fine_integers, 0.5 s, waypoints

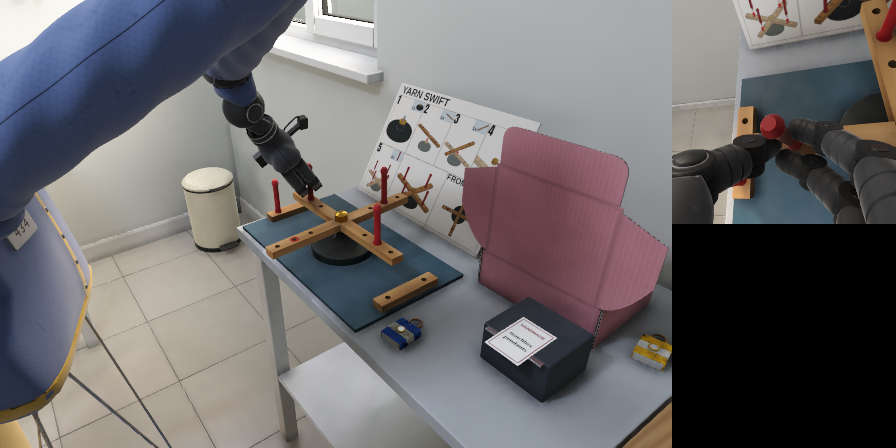R 626 242 127, 45 36 -82, 26 -93 -27, 0, tips 0 -14 176, 15 13 178, -15 3 175. Base. Camera 462 -778 617, 19 84 -50, 97 -25 -4
62633,24220,12739,-26998,-2704,-7179,0,0,-1356,17592,1517,1285,17757,-1517,319,17546,0,0,0

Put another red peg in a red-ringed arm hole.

62633,24220,12539,-27045,-2647,-6981,40,0,-875,17404,1517,664,17546,-1517,345,17490,0,2,2
